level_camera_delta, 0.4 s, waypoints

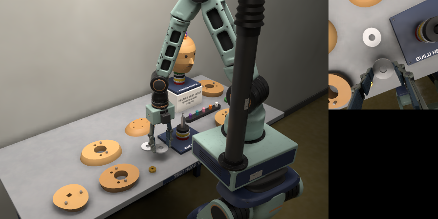R -25 783 1064, 0 100 0, 87 0 49, 57. Base. Camera 851, -1 50 86, 100 1 0

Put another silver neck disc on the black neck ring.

R572390594499501499492 B500500500
